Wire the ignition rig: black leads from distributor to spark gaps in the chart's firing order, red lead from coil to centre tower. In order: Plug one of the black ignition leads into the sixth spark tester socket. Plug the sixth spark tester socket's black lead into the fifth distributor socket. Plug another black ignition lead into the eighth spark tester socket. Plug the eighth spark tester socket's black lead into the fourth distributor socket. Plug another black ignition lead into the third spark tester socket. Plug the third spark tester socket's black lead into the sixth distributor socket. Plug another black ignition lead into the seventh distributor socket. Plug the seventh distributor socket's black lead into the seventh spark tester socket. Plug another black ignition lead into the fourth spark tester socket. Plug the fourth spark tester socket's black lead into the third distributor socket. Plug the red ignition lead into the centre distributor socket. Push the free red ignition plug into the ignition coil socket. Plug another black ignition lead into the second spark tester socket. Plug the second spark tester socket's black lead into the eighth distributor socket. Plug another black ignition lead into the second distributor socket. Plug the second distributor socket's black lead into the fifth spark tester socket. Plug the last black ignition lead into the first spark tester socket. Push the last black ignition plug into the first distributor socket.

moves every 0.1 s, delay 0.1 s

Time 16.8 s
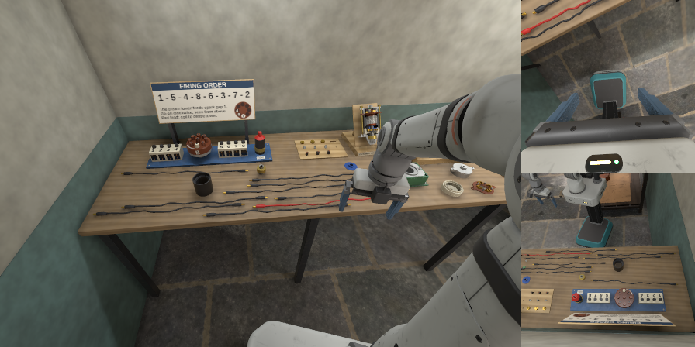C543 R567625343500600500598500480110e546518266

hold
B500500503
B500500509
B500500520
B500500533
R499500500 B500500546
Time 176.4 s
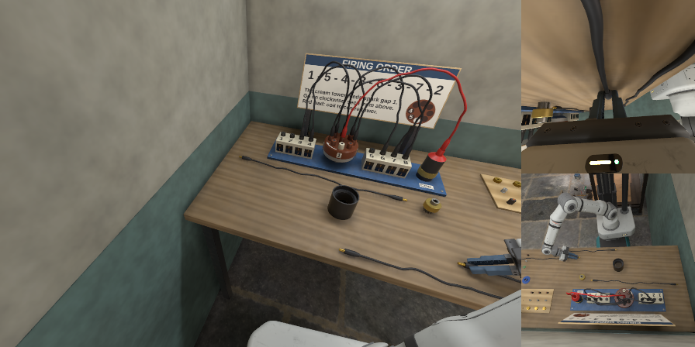C543 R636648319427564525467499406013e612550279

R478469506
R468469508
R463469509
R459471510
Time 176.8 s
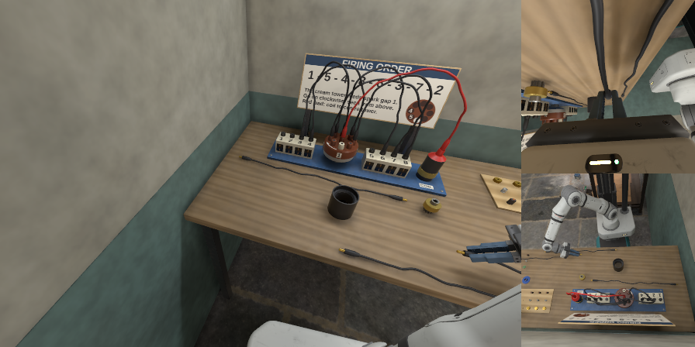C543 R627635321428565525467499406013e602540278

R455474511
R453477512
R452479512501500499500
R452483512503496494500
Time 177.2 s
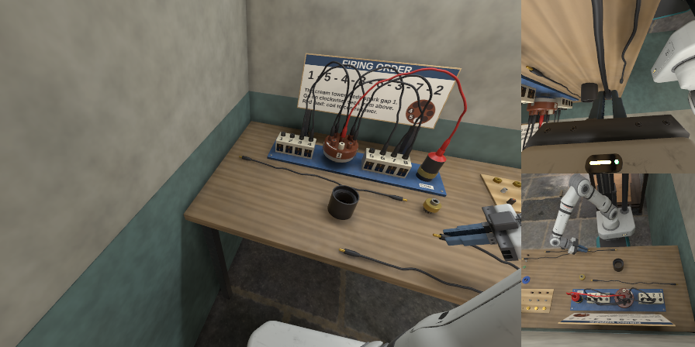C543 R608623326428565525467499406013e585529276

R451486511505491490500
R452489512506489487500
R452491512507489487500
R452492513507489487500
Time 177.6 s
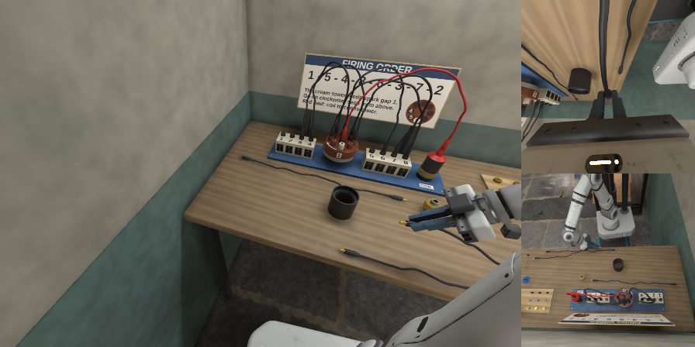C543 R586617331435573522478509403013e565521271

R453493514507490486500
R454494515507490486500
R455494516507489487500
R457495518507489487500
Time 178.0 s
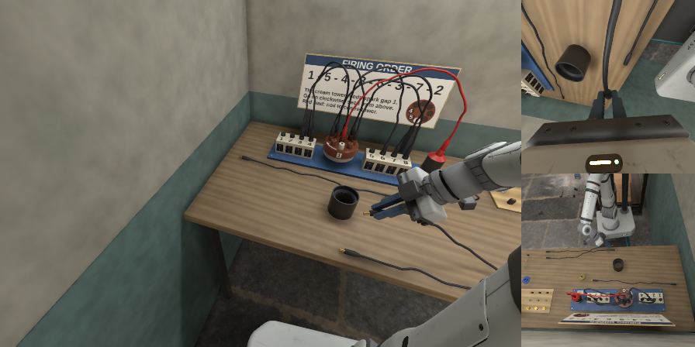C543 R566614337448583520497522402013e548518261

R459496520507489487500
R461496522507489487500
R465497526507489487500
R469498530507490487500
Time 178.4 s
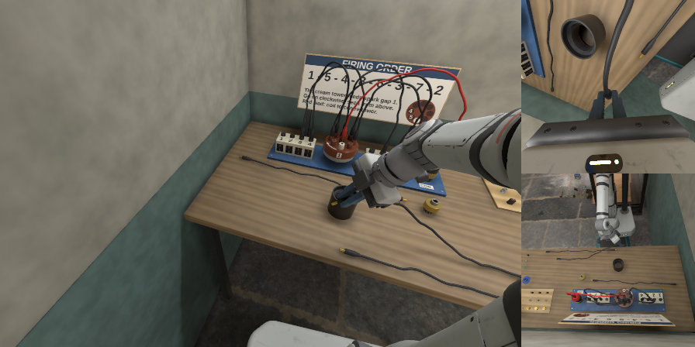C543 R545613346463591521521530407013e543518254

R473500533507490486500
R478501538507489486500
R483501542507489487500
R487502545507489487500
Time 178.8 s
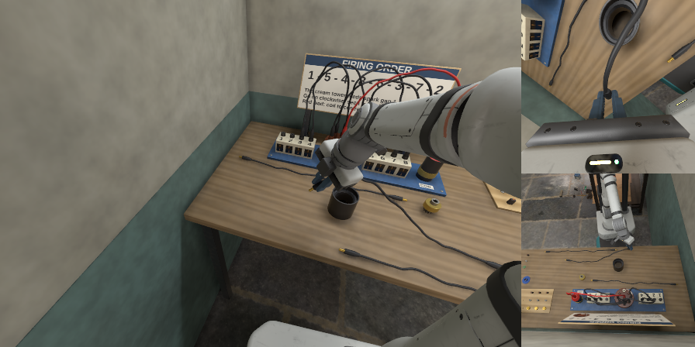C543 R534613361479594526542533416013e543518263

R490503547508489486500
R493504550508490486500
R495504552507490487500
R497504554507489487500
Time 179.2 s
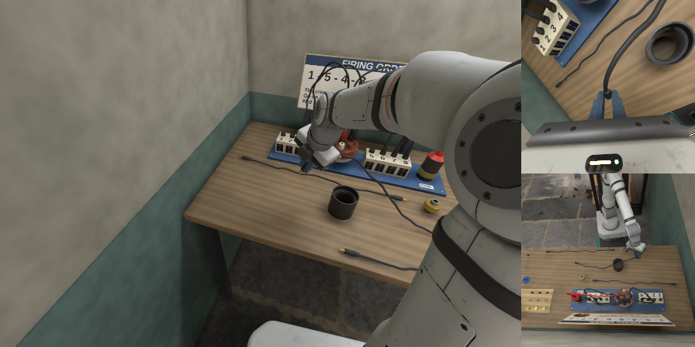C543 R530614382493594534561531427013e541521280

R498505555507489486500
R500505555507489486500
R501505555507489486500
R501505555507490486500
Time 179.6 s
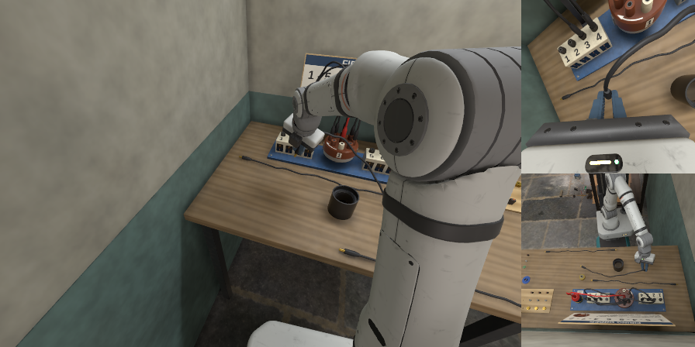C543 R529616402504591541576524440013e538526293

R501506556508490486500
R502506556508489486500
R503506554507489486500
R503506550507489486500
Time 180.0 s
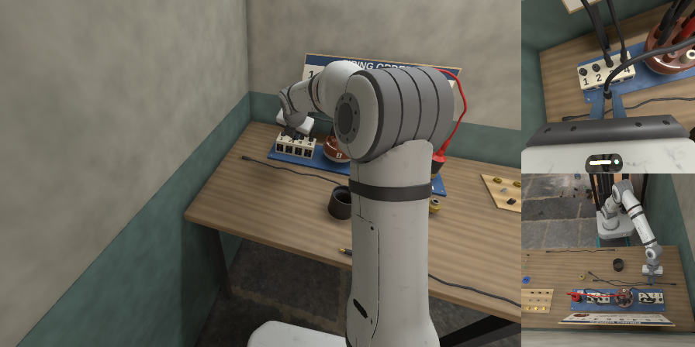C543 R529619429516583553590511457013e533538314

R503505544507490487500
R503502526505494492500
R502500509502498497500
hold
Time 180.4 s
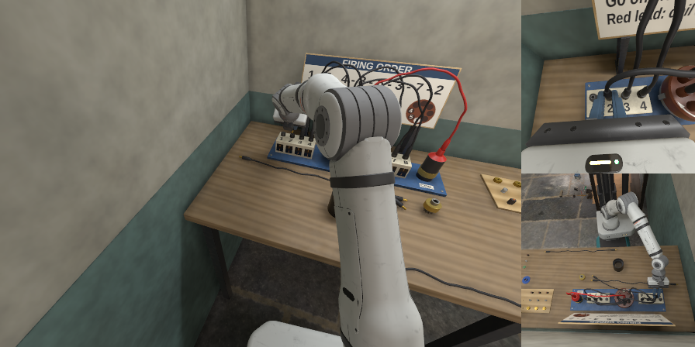C543 R529621444520576561595500468013e532544321

hold
hold
hold
hold
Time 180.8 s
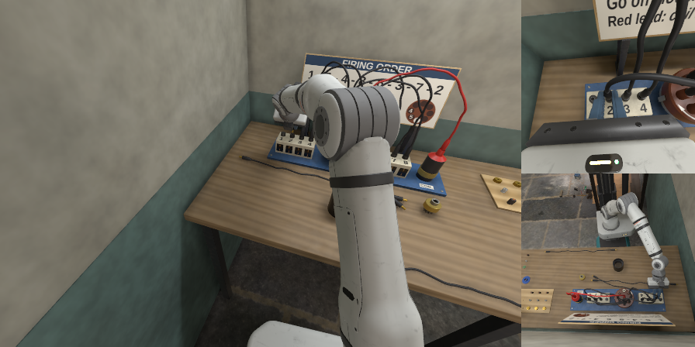C543 R529621444521576562595500468013e532544322

R501503500
R501507501501500500500
R501511501
R500511501
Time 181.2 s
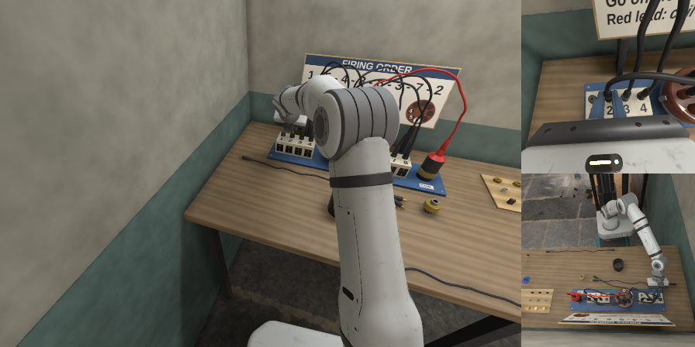C543 R530622445521576562595500468013e532545322

R500507500
hold
R500504500
hold
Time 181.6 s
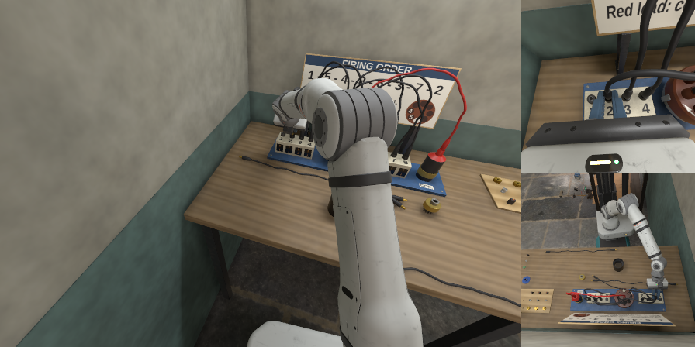C543 R530625445521575563595500468013e532546323

R500505500
R501512501
R501520503
R502525504
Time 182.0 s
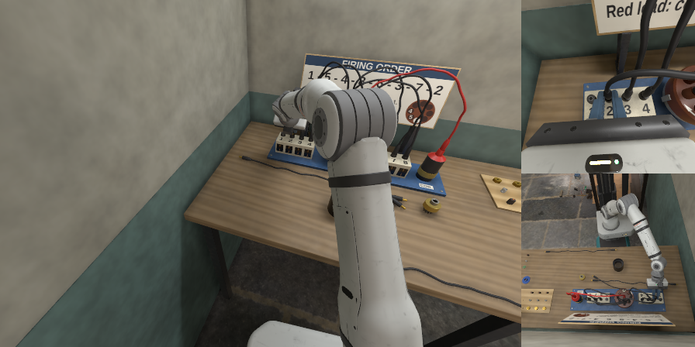C543 R530626446521575563595501468013e532546325

R502527504
R502527504
R502524503
R501509501
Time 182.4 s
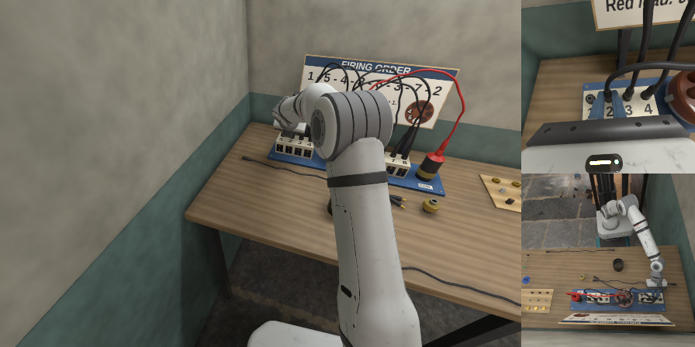C543 R530628447521573565595501469013e532547326

R500499498
R500496498
hold
R500496498
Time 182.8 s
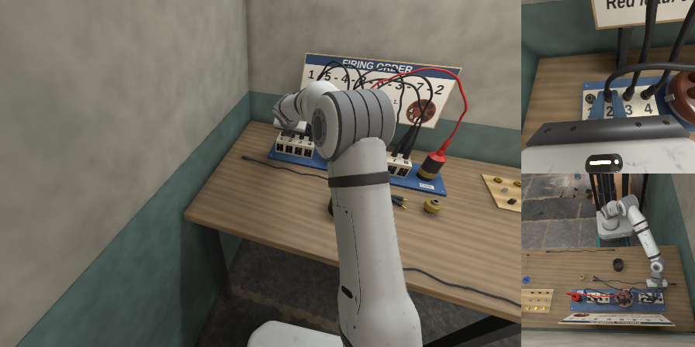C543 R530628445521575563595500468013e532546324

hold
R500496498500500500510
R500496498500500500506
hold
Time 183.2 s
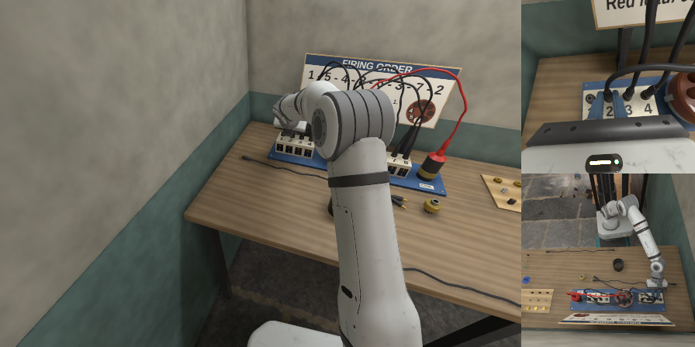C543 R530627445520575563595501468023e532546324

hold
R499500498
R497492490
R495485481499500500506
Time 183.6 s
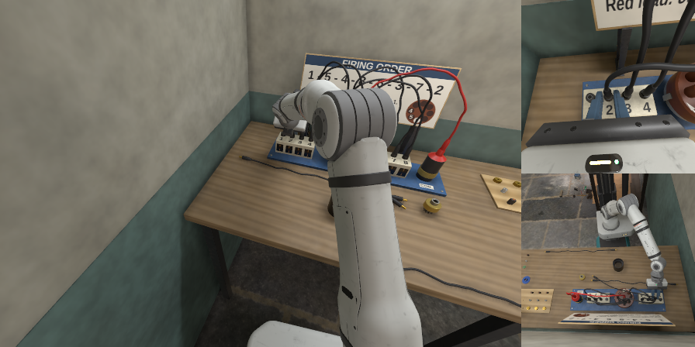C543 R529626444521575563595500468019e532546323

R500485474493497499500
R507490471486493497500
R514494468483491497500
R517495466483491498500
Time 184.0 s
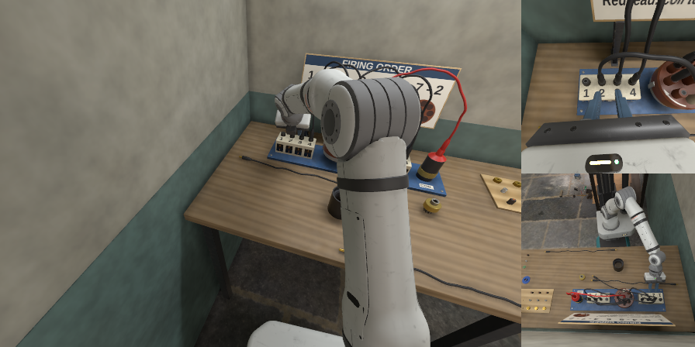C543 R532621431518584551597493477025e534538315

R522496465483491498500
R525498466483491497500
R527499466483491497500
R529499465483492497500
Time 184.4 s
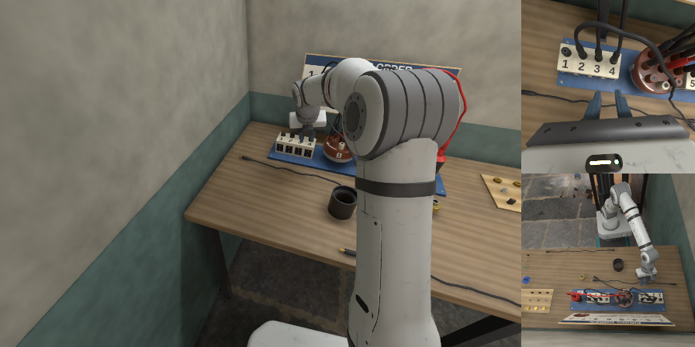C543 R540619418516593534599486491025e538535311

R530500465483492497500
R532501466483491497500
R532501467483491497500
R533502467483492497500
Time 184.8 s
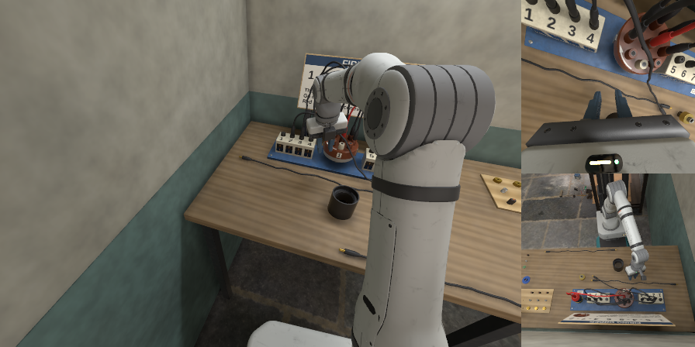C543 R554620403517598513598482509025e543533307

R533503468483492497500
R534504470483492497500
R535506473483491497500
R535507476483491497500
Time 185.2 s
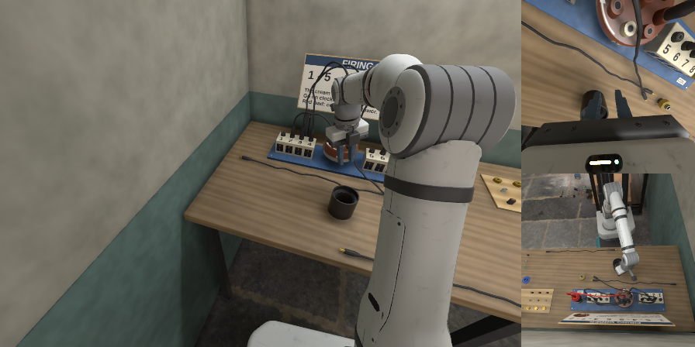C543 R568621390521597491595482526025e548533307

R535510480484492497500
R534513483484492497500
R533516486483491497500
R532518488483491497500
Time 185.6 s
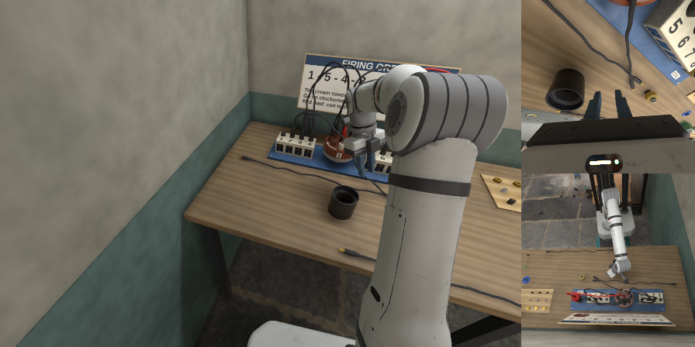C543 R585627381528590468589488544025e554538315

R528521490483491497500
R525522492484491497500
R520524493484491496500
R515522495485492497500
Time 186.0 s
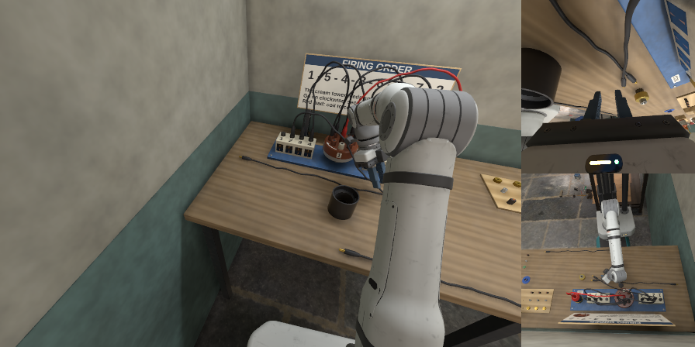C543 R595635377536581453583496556025e557545322

R507514497490495498500
hold
hold
hold
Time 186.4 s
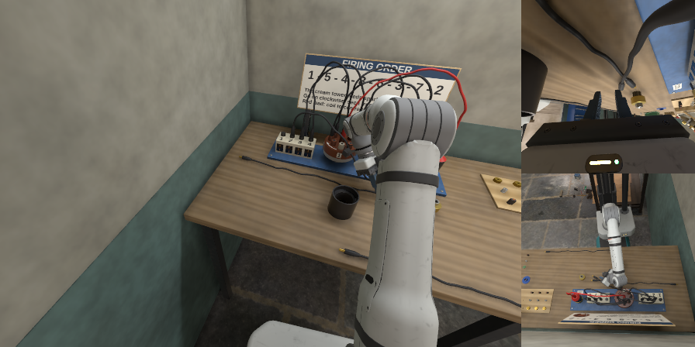C543 R598640376541573446579501561025e558552328

hold
hold
R518502498499498499500
R535506494497497498500
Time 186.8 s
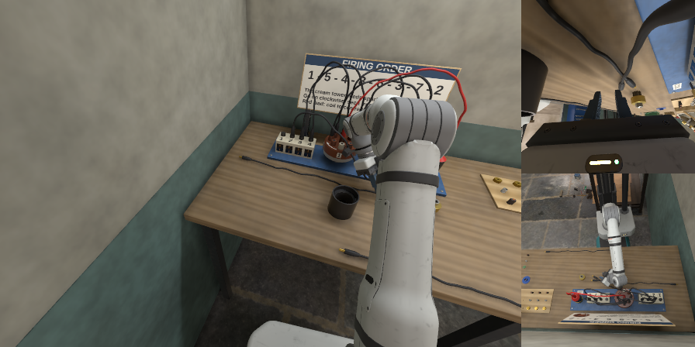C543 R601640376542573446578500562025e560552328

R536510484498498498500
R526513478
R514514483500499500500
R505515494
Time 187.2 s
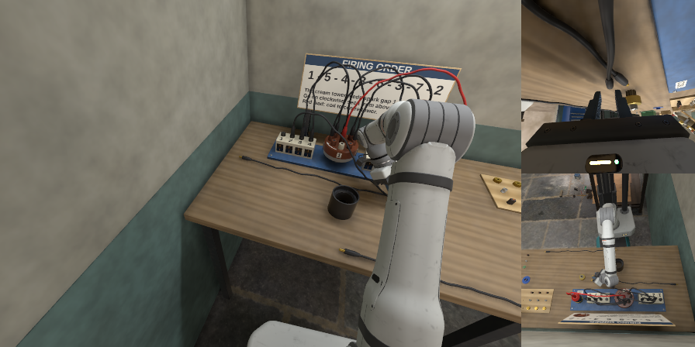C543 R613646369545571446577500564025e565552327

R499511500
R497505502
R496502504
R495502506
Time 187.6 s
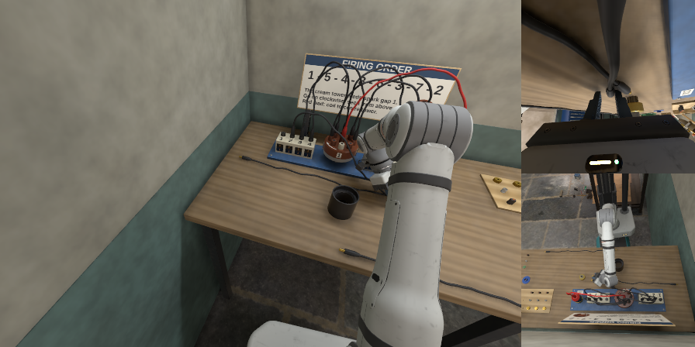C543 R612649370545571446577501564025e565554328

R497502504
R499502501
hold
hold
R500501500500500500475
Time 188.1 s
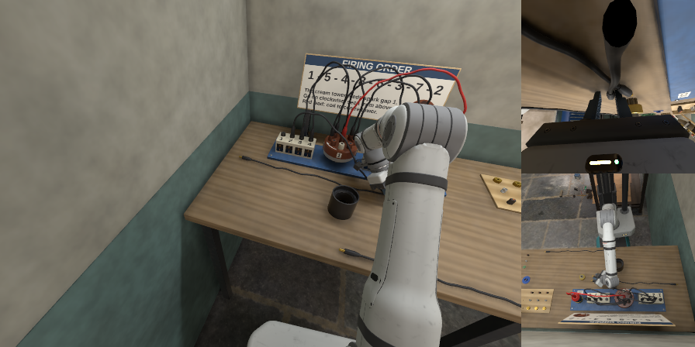C543 R611649371545571446577500564025e564554329

hold
hold
hold
hold
hold
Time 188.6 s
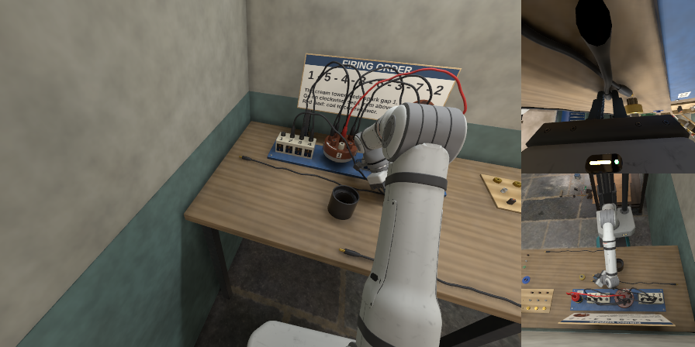C543 R611649371545571446577500564013e564554329

hold
hold
R500491501507504502500
R498481502514508503500
R496476505517509503500
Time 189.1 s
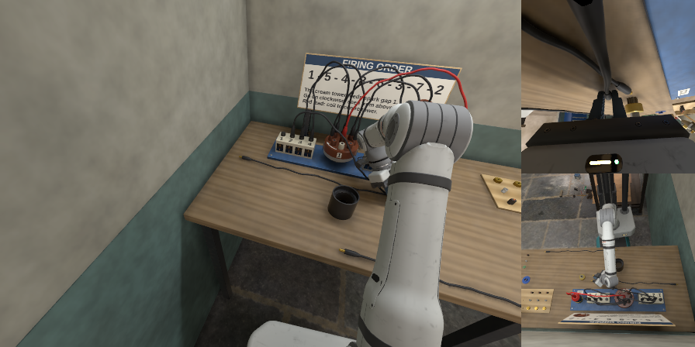C543 R611646371540577451580496559013e565550325

R492479510517509503500
R490482514517509503500
R488482516517509503500
R487484518517509503500
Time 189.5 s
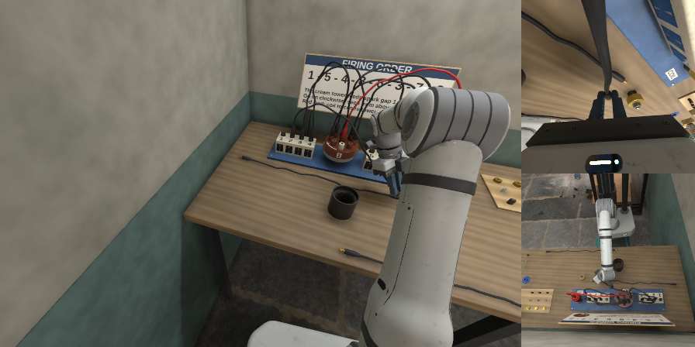C543 R606637377531589467588486545013e563542317

R486485520517509503500
R485485520516509503500
R485485521516509503500
R485486522517509503500
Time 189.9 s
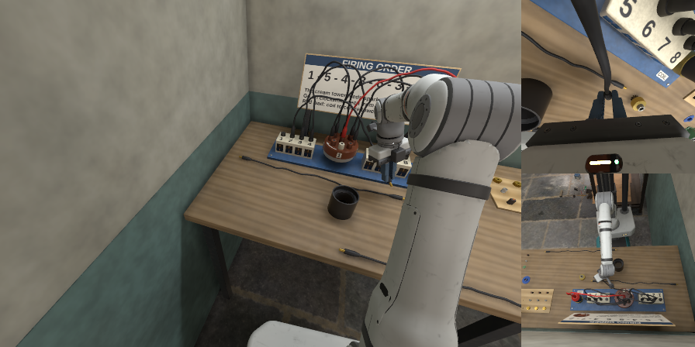C543 R600631386524596487594481529013e561538312

R485486522517508503500
R484485522517508503500
R484486523517509503500
R485486523517509503500
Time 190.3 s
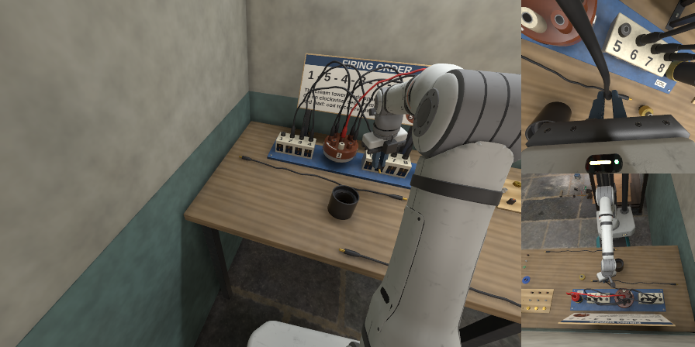C543 R594625394519598506597480513013e559535308

R485486522517509503500
R485486522517509503500
R485487522517509503500
R486487522517508503500
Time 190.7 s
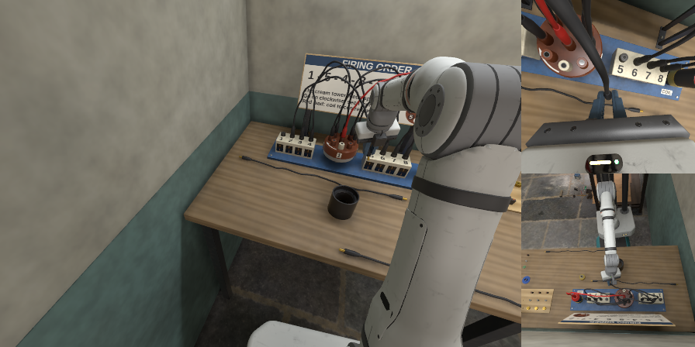C543 R587619405517594531598484492013e555531303

R486487521517508503500
R487489520517509504500
R487490520517509503500
R489493519517509503500
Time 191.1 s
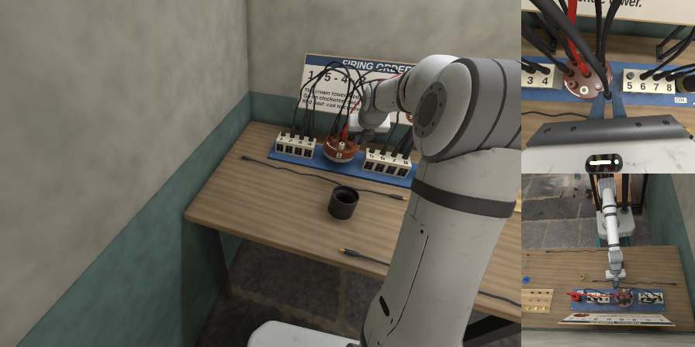C543 R581614414518584551597493476013e553529300

R490495516515508503500
R494497509509505502500
R498499503
R500500500501500500500
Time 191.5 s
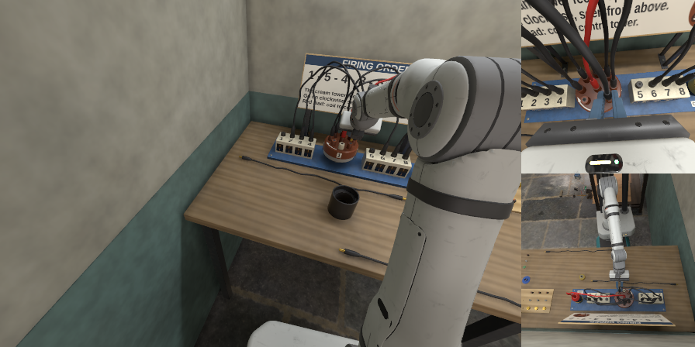C543 R578613419521577561595500468013e551529300

hold
hold
R501503500501500499500
R501507501
